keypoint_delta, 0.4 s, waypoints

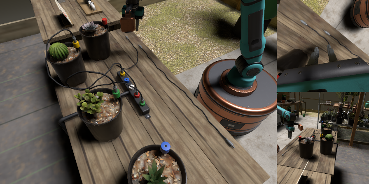R -32 528 910, 2 99 10, 97 0 -23, 28. Camera 685, -1 78 63, 100 1 0

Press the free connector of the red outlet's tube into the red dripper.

R474567571472486536472486580
